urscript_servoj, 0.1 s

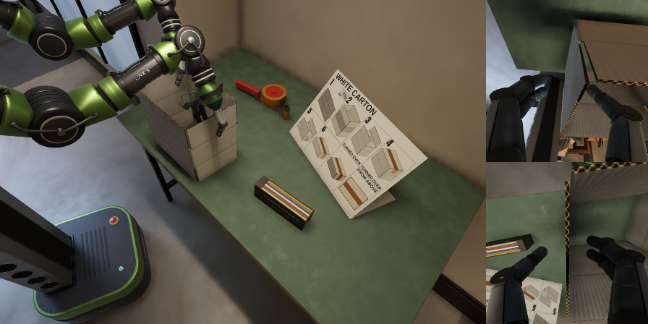R joints -16 40 63 -41 -99 -104, 684 -121 250, -5 -2 -100, -36 93 0, 60, tips 0 -39 145, 12 38 147, -12 37 146. L joints 2 35 69 45 -101 127, 631 148 253, -30 -12 -95, 36 -93 0, 59, tips 0 39 146, 12 -37 147, -12 -38 147. Torso joints 739. Base. Camera 554 -686 855, 23 54 -81, 92 -38 0
servoj([-0.2822, 0.6921, 1.1008, -0.7107, -1.7250, -1.8188]) # right
rq_move(134) # right
set_thumb([0.000, -0.039, 0.145]) # right
set_index([0.012, 0.038, 0.147]) # right
set_middle([-0.012, 0.037, 0.146]) # right
servoj([0.0316, 0.6174, 1.2077, 0.7788, -1.7708, 2.2168]) # left
rq_move(135) # left
set_thumb([0.000, 0.039, 0.146]) # left
set_index([0.012, -0.037, 0.147]) # left
set_middle([-0.012, -0.038, 0.147]) # left
set_torso([0.739])
set_base([0.000, 0.000, 0.0000])

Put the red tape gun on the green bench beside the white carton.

servoj([-0.2801, 0.6675, 1.1591, -0.7062, -1.7227, -1.8182]) # right
rq_move(133) # right
set_thumb([0.000, -0.040, 0.145]) # right
set_index([0.012, 0.039, 0.147]) # right
set_middle([-0.012, 0.038, 0.146]) # right
servoj([0.0262, 0.6018, 1.2553, 0.7638, -1.7716, 2.2193]) # left
rq_move(134) # left
set_index([0.012, -0.038, 0.147]) # left
set_base([0.000, 0.000, -0.0003])
